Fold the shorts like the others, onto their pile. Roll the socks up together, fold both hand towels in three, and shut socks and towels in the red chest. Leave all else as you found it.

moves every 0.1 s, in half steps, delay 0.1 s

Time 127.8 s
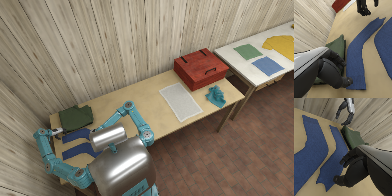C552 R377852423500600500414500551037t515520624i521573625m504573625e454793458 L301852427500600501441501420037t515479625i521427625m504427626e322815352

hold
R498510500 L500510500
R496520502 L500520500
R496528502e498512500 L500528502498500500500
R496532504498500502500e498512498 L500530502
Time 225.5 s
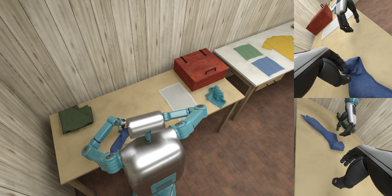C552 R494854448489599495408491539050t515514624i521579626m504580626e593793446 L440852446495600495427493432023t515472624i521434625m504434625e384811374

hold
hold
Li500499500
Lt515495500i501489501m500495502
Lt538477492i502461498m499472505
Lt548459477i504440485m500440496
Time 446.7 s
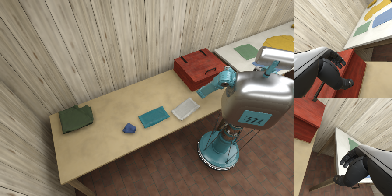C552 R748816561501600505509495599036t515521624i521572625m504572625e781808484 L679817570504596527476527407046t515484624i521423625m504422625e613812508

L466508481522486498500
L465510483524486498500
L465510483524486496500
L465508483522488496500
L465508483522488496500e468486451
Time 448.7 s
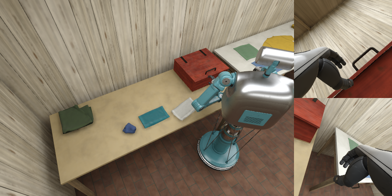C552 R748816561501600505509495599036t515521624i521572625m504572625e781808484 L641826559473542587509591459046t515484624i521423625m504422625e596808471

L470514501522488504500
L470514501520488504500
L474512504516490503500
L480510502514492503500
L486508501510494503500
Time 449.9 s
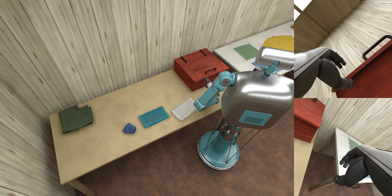C552 R748816561501600505509495599036t515521624i521572625m504572625e781808484 L630830560459518589507598484046t515484624i521423625m504422625e601811474

L495500510
L495500512
L495500512
L495498510
L495498510
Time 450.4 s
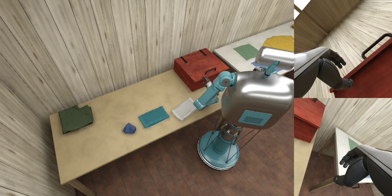C552 R748816561501600505509495599036t515521624i521572625m504572625e781808484 L629830563459518589507598484046t515484624i521423625m504422625e601811476

L495498510
L495500512
L495500512
L495500512
L495498510
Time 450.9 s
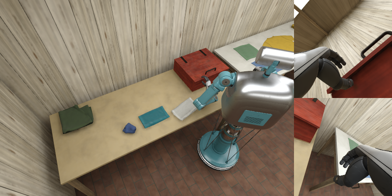C552 R748816561501600505509495599036t515521624i521572625m504572625e781808484 L628830566459518589507598484046t515484624i521423625m504422625e601811477

L495498510
L495500510
L497500508
L497500506
L498500504
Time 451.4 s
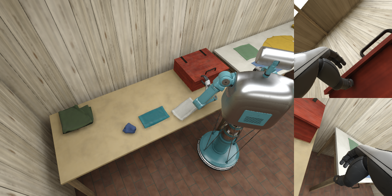C552 R748816561501600505509495599036t515521624i521572625m504572625e781808484 L627829568459518589507598484046t515484624i521423625m504422625e600811479

L498500504
L500500500
hold
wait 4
L500498500
L500494500
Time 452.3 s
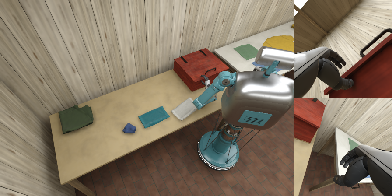C552 R748816561501600505509495599036t515521624i521572625m504572625e781808484 L627829568459518589507598484046t515484624i521423625m504422625e600811479

L500490500
L500488498
L498488498
L498488500
L500488500
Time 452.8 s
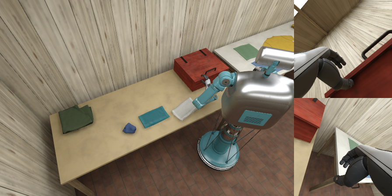C552 R748816561501600505509495599036t515521624i521572625m504572625e781808484 L627827568459518589507598484047t515485624i521423625m504422625e599810478

L500488500
L500486500t500495500
L500484500t500493499
L500486500t500491499
L500486500t500489499
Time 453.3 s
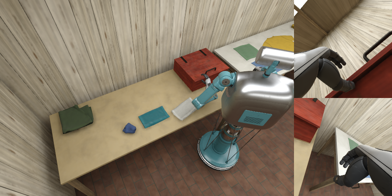C552 R748816561501600505509495599036t515521624i521572625m504572625e781808484 L627824568459518589507598484053t515490624i521423625m504422625e598809478

L500486500t500489499
L500486498t500488499
L500486498t500489500
Lt500489500
hold
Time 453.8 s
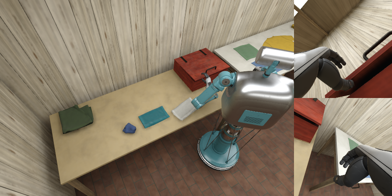C552 R748816561501600505509495599036t515521624i521572625m504572625e781808484 L626821568459518589507598484048t515486624i521423625m504422625e597809478

Lt499490499
hold
L500498500
L500492502
L500488504t500492499
L497482506
L495478508t500493499
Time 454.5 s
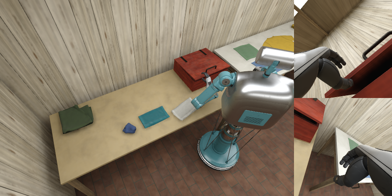C552 R748816561501600505509495599036t515521624i521572625m504572625e781808484 L627819568459518589507598484045t515483625i521423625m504422625e596809478

L493472511498500498500
L490466517496500498500
L490460523494500497500
L488458527492500497500t501493499
L485454531490500495500
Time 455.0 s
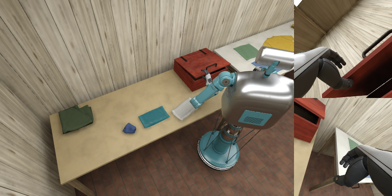C552 R748816561501600505509495599036t515521624i521572625m504572625e781808484 L625813571459520589509598481046t515483624i521423625m504422625e593806479

L485454533488500495500
L485452529488500495500t501493499
L488452525488500495500
L490452525489500493500
L488452525487500493500e486488525
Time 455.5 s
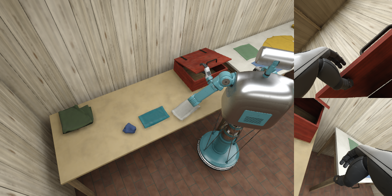C552 R748816561501600505509495599036t515521624i521572625m504572625e781808484 L621800579460533586514594470047t515484624i521423625m504422625e589804482

L488454525487500493500
L488456525486500495500
L488456527486500495500
L488456527489500493500
L487456529489500493500
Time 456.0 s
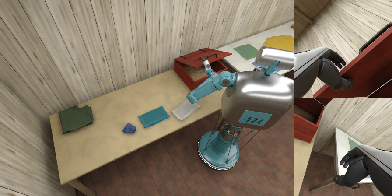C552 R748816561501600505509495599036t515521624i521572625m504572625e781808484 L618789586463546580519589458047t515484624i521423625m504422625e586801489

L485458529488500495500e490484545
L485460531488500495500e490482547
L485460531488500495500t501492500e494482546
L485460531490500495500e496482544
L483462531490500495500
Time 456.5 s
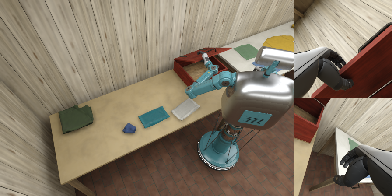C552 R748815561501600505509495599036t515521624i521572625m504572625e781808484 L615778593466557575524582448046t515484624i521423625m504422625e584797500

L483464533490498495500
L483466535490498495500
L483466537492500497500t501494499
L481468536492500497500
L481470536492498495500
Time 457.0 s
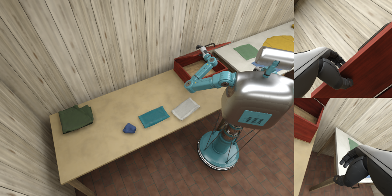C552 R748816561501600505509495599036t515521624i521572625m504572625e781808484 L612769600468564570527577442045t515483625i521423625m504422625e584792512

L481470538492498495500
L480470540492500495500t500495499
L480472540492500495500
L480474540492498497500t501496500
L480476540492498497500e503472532
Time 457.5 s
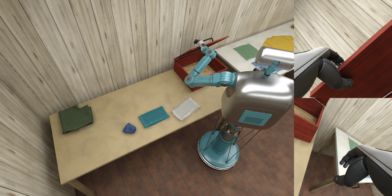C552 R748816561501600505509494599036t515521624i521572625m504572625e781808484 L607760610471570565529571436045t515483624i521423625m504422625e585787522

L478478542492500495500
L478478542494500495500
L480478542494500497500
L480480542494500497500t500496499
L480480542494500497500
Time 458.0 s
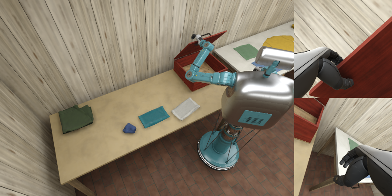C552 R748816561501600505509495599036t515521624i521572625m504572625e781808484 L602754620472576559532566431046t516483624i521423625m504422625e587780531

L480482542496500498500t499496500
L480484540496500498500
L481486538496500498500
L483488535496500498500t500497500
L485490531
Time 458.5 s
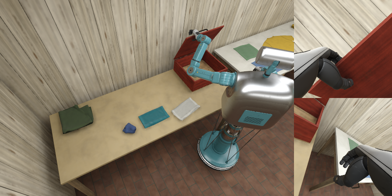C552 R748816561501600505509495599036t515521624i521572625m504572625e781808484 L597749631474579555533561428045t515483625i521423625m504422625e591774538

L488492525498500500500
L490494521
L492496517
L495498512500500500500
L497500506t500498499
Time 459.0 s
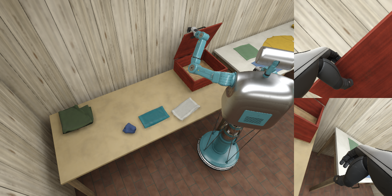C552 R748816561501600505509495599036t515521624i521572625m504572625e781808484 L595747637475580554534559427045t515483625i521423625m504422625e594770542

hold
hold
L495500510498500498500t500499500i500504500m500504500
L492500517t500500501
L490500521i500505500m500504500
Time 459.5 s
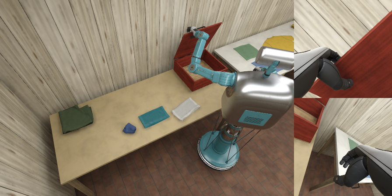C552 R748816561501600505509495599036t515521624i521572625m504572625e781808484 L594747638475581553534559426045t515484624i521424625m504423625e594769542

L488500523t501499500i500504500m500504500
L488498523498500500500t501499499i500504500m500504500
L488500523t500498499i500499500m500499500
L488498525t500493500i500501500m500499500
L488498527500500498500t501486499i499505499m500501500
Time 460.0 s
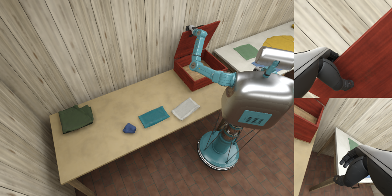C552 R748816561501600505509495599036t515521624i521572625m504572625e781808484 L591746643476582552535557426042t515487624i521430625m504429625e597766545

L488498527t501480497i499510498m500505499
L488498527498500500500
L488498525t501485497i500509498m500507499
L492498519i500507498m500506499
L495498512t501489497i500506499m500505499
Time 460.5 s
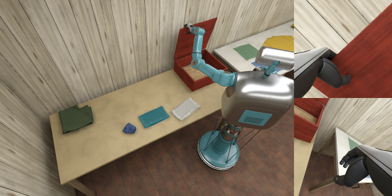C552 R748816561501600505509495599036t515521624i521572625m504572625e781808484 L588746651477583550535556425020t516471623i521439623m504433624e600761549

Lt501492498i500502500m500502500
Lt500496499i500499501m500499501
Lt500498500i500497501m500498501
Lt500499500i500498501
L497500506t500499500i500501500m500501500
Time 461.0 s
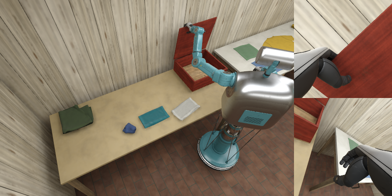C552 R748816561501600505509495599036t515521624i521572625m504572625e781808484 L587745652477583550535555424021t515473623i521438624m504436624e601760550

L495500510t500499500i500502499m500501499
L495498512t500500499i500501499m500500499
L495498512502500502500t500501500i500499500m500498500
L495498512t500501500i500498500m500497500
L495498512502500500500t500503500i500496500m500496500
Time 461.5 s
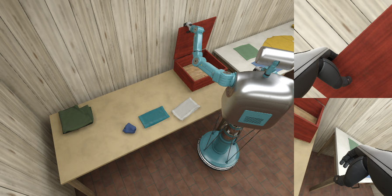C552 R748816561501600505509495599036t515521624i521572625m504572625e781808484 L586745655476583551535556425024t515476623i521438624m504436623e602758550

L495498510t501502500m500497500
L495498510
L495500512
L495500512
L495500512
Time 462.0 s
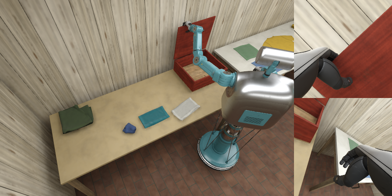C552 R748816561501600505509495599036t515521624i521572625m504572625e781808484 L585744657476582551535557425030t515479624i521434624m504433623e603756552

L495498512t500499499
L495500510
L495500510
L495500512
L495498512t500498500
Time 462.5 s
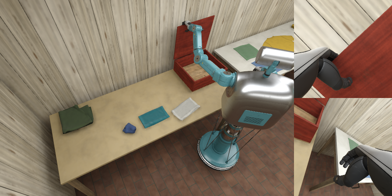C552 R748816561501600505509495599036t515521624i521572625m504572625e781808484 L584744660476582551535557425030t515479623i521434624m504433623e605753553

L495498510
L495500510
L495500512
L495500512
L495500510
